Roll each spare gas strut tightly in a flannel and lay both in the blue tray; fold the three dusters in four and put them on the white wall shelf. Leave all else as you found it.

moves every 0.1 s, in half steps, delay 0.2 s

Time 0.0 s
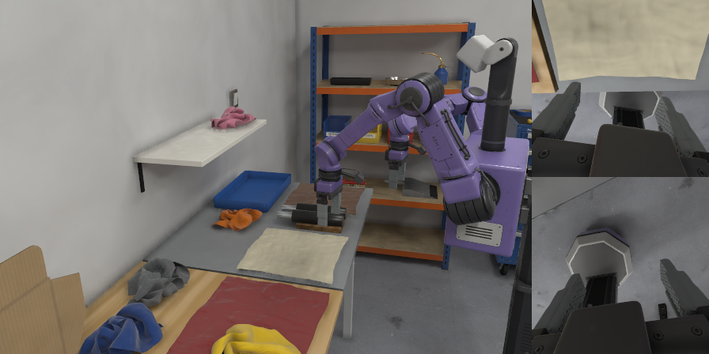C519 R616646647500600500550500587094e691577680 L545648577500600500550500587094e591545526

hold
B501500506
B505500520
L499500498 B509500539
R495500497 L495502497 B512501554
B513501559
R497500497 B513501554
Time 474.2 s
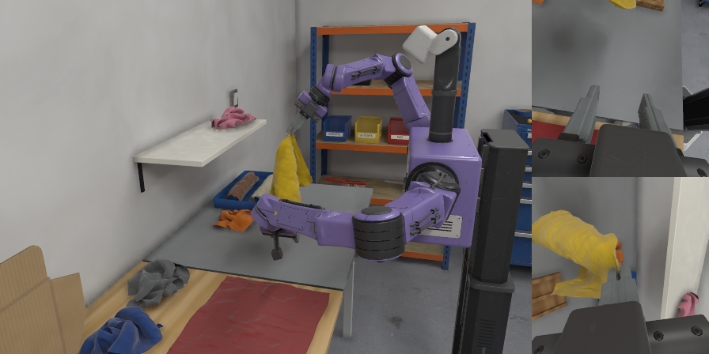C519 R515585606437577508424436509003e612543659 L511649549521567571596501471050e550597446

hold
hold
hold
hold
hold
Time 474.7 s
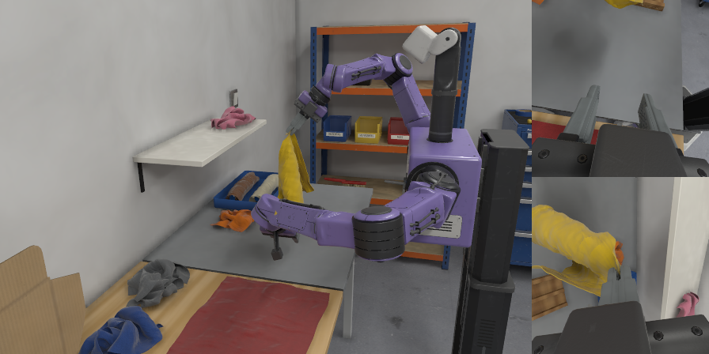C519 R515585606437577508424436509003e612543659 L511649549521567571596501471050e550597446

hold
hold
hold
hold
hold
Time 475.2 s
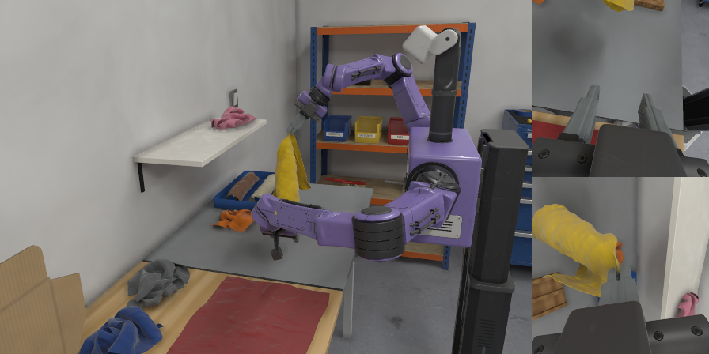C519 R515585606437577508424436509003e612543659 L511649549521567571596500471050e550597446

hold
hold
hold
hold
hold
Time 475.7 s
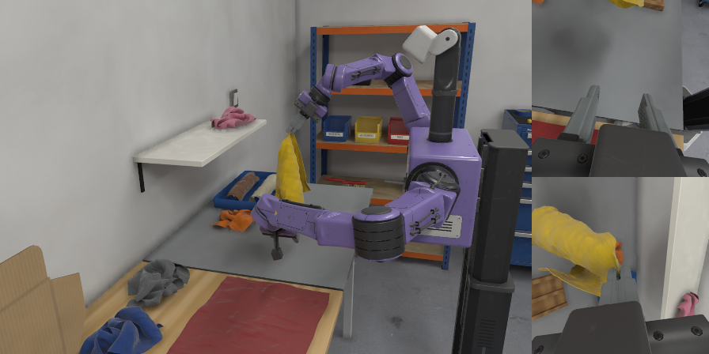C519 R515585606437577508424436509003e612543659 L511649549521567571596501471050e550597446

hold
hold
hold
hold
hold
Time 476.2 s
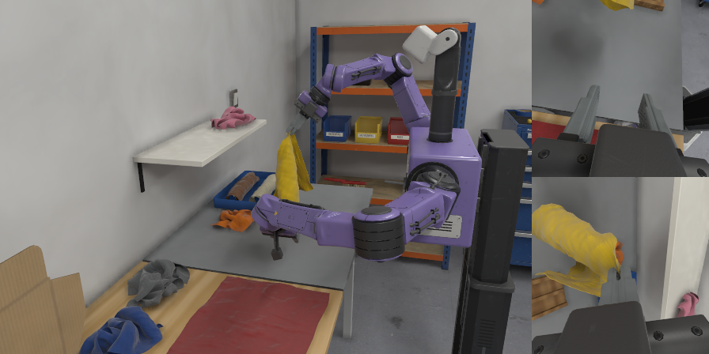C519 R515585606437577508424436509003e612543659 L511649549521567571596501471050e550597446

hold
hold
hold
hold
hold
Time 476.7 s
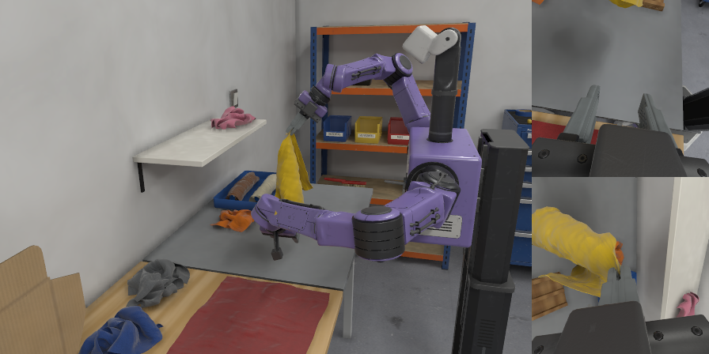C519 R515585606437577508424436509003e612543659 L511649549521567571596501471050e550597446

hold
hold
hold
hold
hold
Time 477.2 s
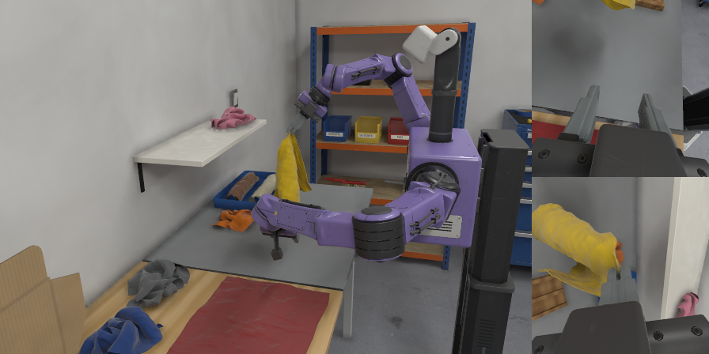C519 R515585606437577508424436509003e612543659 L511649549521567571596501471050e550597446

hold
hold
hold
hold
hold
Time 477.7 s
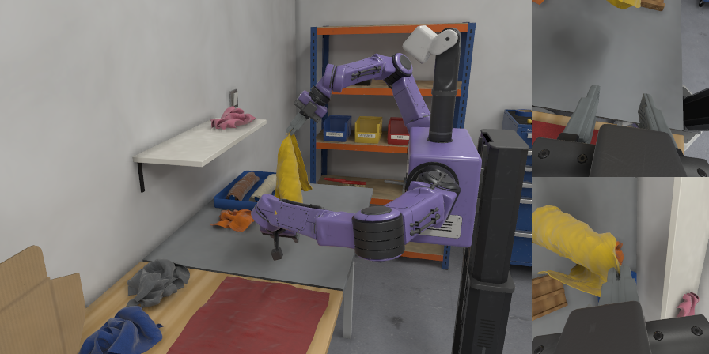C519 R515585606437577508424436509003e612543659 L511649549521567571596501471050e550597446

hold
hold
hold
hold
hold
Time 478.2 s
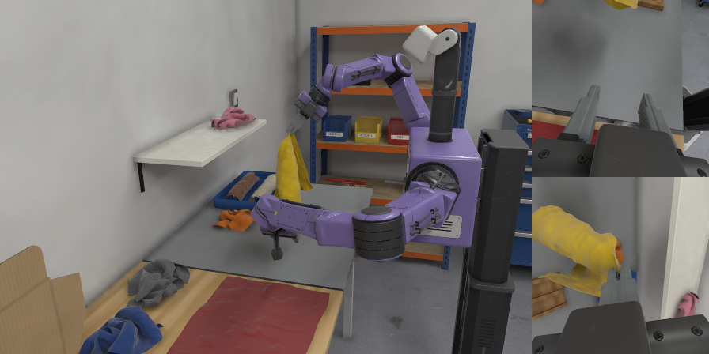C519 R515585606437577508424436509003e612543659 L511649549521567571596500471050e550597446

hold
hold
hold
hold
hold
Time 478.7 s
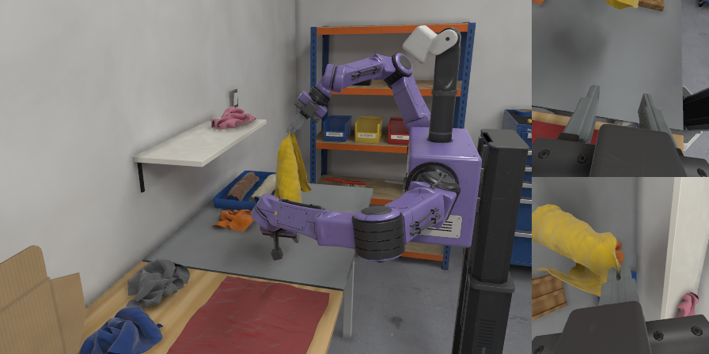C519 R515585606437577508424436509003e612543659 L511649549521567571596501471050e550597446

hold
hold
hold
hold
hold
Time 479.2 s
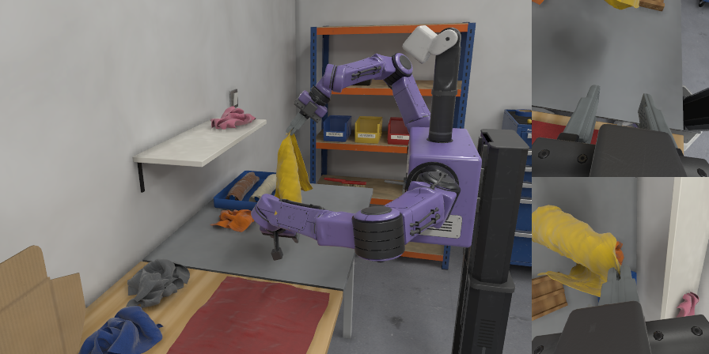C519 R515585606437577508424436509003e612543659 L511649549521567571596501471050e550597446

hold
R498498501501488502500 L500496506503502497500
R498498499501476502500 L500492513507504496500
R496500501498466501500 L499488517511504495500
R496500501498464501500 L498488521513506496503
R498502501500462500500 L498488520513504496500
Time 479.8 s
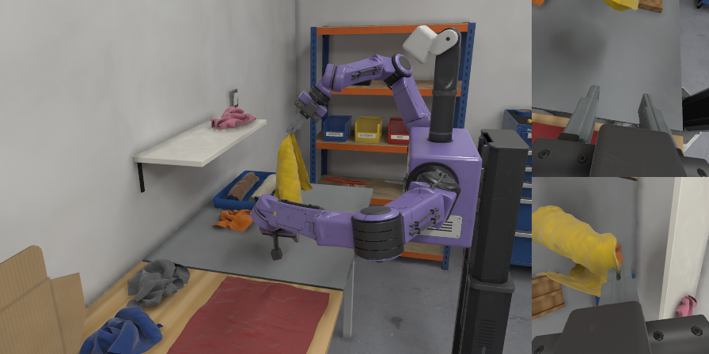C519 R515585606436577504424436505003e612545661 L511649550523566572595500470050e550597446

R498500499500462500500 L498488520513504494500
R499500498500462500500 L497488518513504494500
R498498501500464500500 L497488518513506494500
R499500502500464500500 L498488520513506496500
R498500501500462500500 L498488520513504496503
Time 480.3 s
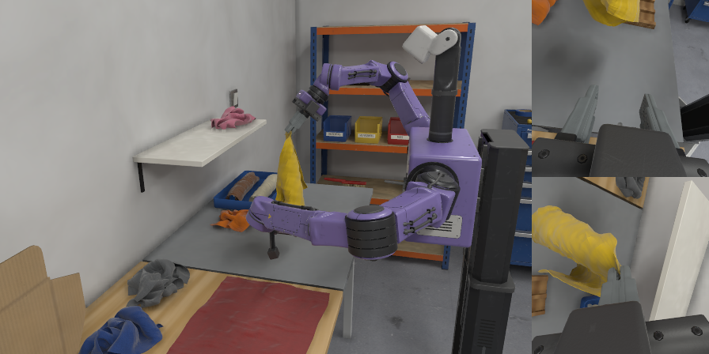C519 R515585606437577487425436484003e611552670 L510646554527558577594499467053e547597448

R500500500500462500500e488540529 L499488519513504496500
R500500500500462500500 L499486517511504495500
R500500500498464501500 L499486517511506495500
R500502500498464501500 L499488517513506494500
R501500502500462500500 L497488518513504496500
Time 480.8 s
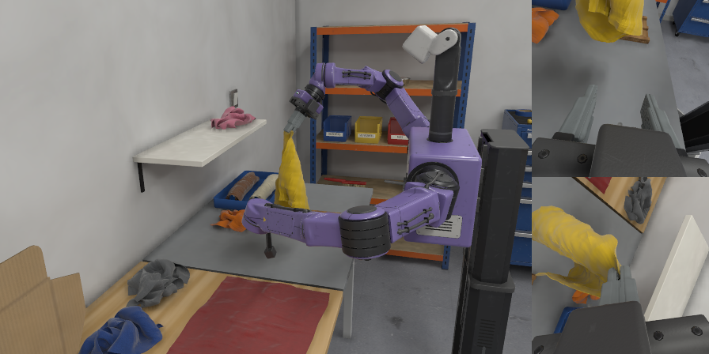C519 R514585606443577470432436465003e609560675 L510643558532549581593499464056e545598451

R502500501500462500500 L497488518513504496500
R502500501500462500500 L497486518513504496500
R502500501500462500500 L499486517513504494503
R501500502500464500500 L499488517513504494500
R502500501500464500500 L497488518513504494500
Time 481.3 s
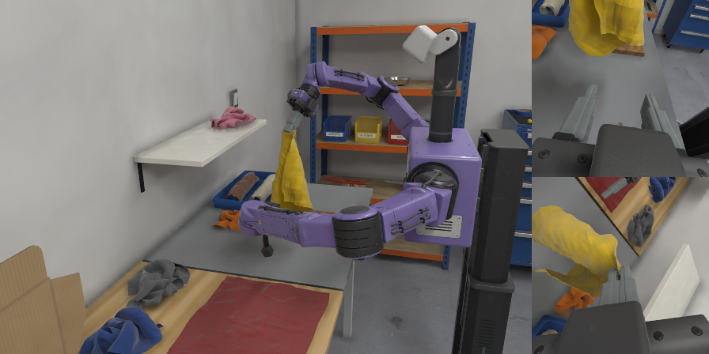C519 R515585607453577456444436448003e606565678 L509641562537541584592500460056e542600453

R502500501500464500500 L497488518513506496500
R502500501500462500500 L499488517511506495500
R502500501500462500500 L499486517511506495500
R502500501498464501500 L499486517511504495500
R502500501498474501500 L497490511510502497500
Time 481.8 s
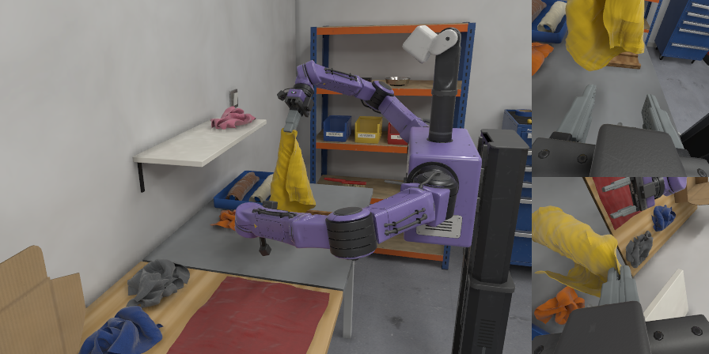C519 R515585607467577445460436435003e602569678 L509638565541532585590500457059e539602457

L500496506
hold
hold
hold
hold
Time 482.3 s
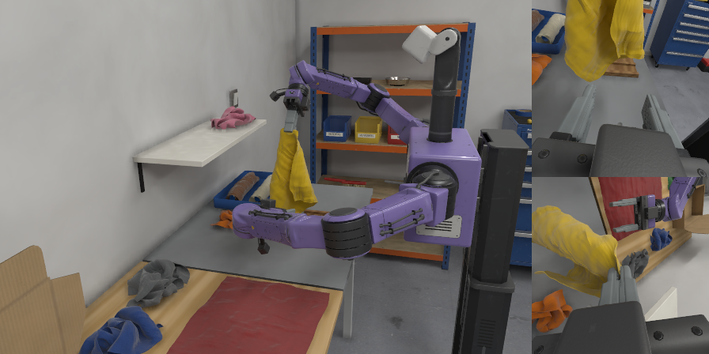C519 R515585607476576440472435429003e599571677 L509637568544526586589500455059e538603459

hold
hold
hold
hold
hold
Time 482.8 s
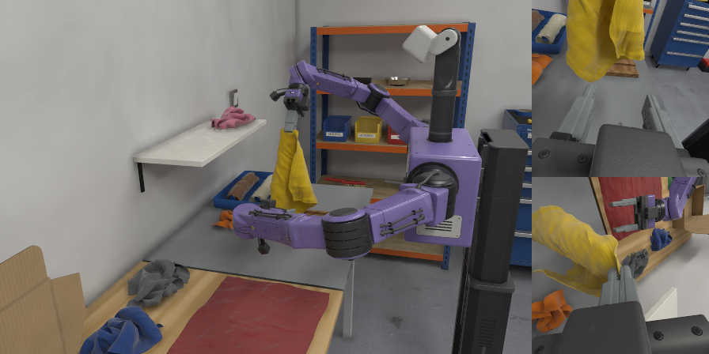C519 R515585607476576440472435429003e599571677 L509637568544526586589500455059e538603458

hold
hold
hold
hold
hold
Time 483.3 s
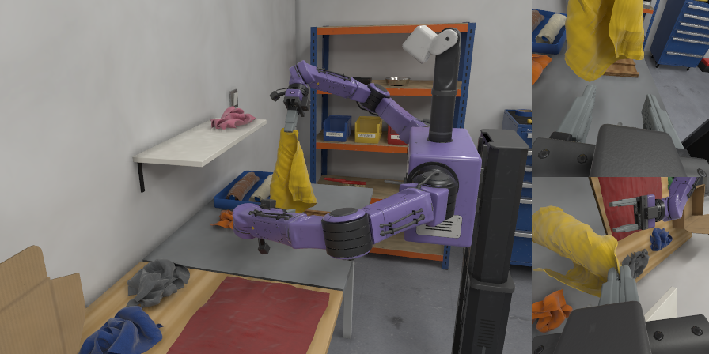C519 R515585607476576440471435429003e599571677 L509637568544526586589500455059e538603458

hold
hold
hold
hold
hold
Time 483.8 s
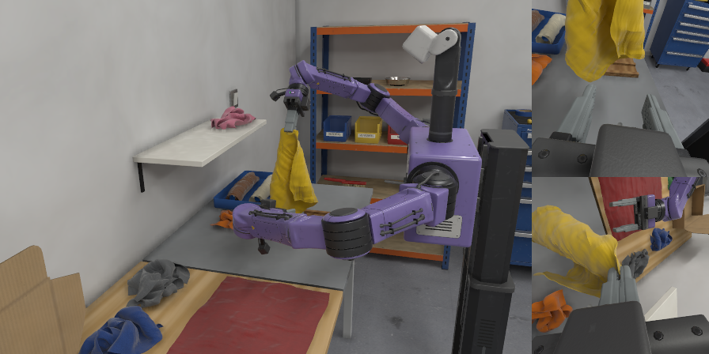C519 R515585607476576440471435429003e599571677 L509637568544526586589500455059e538603458

hold
hold
hold
hold
L503496524500514500500
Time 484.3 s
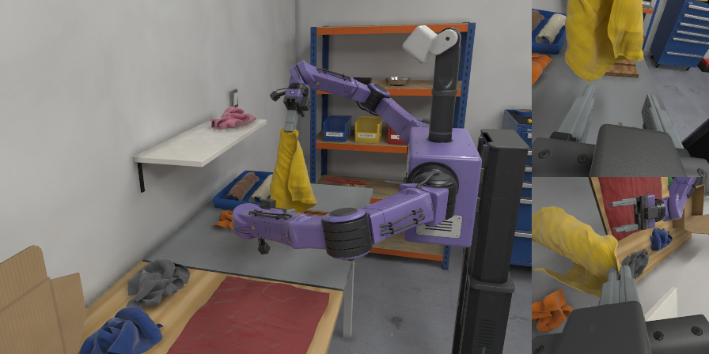C519 R515585607476576440471435429003e599571677 L509637568544526586589500455059e538603458

L506494546500526500500
L510490566500536500500
L509490572500538500500
L509490572500540500500
L510490566500538500500
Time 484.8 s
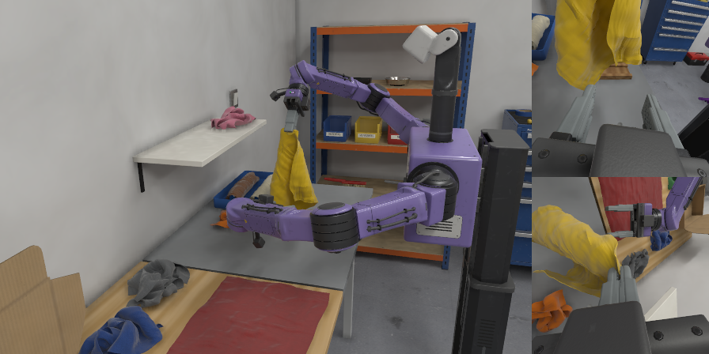C519 R515585607476576440471435429003e599571677 L509636575556526579582500442059e533603467

L508492546500526500500
R500500500
hold
hold
L499500498
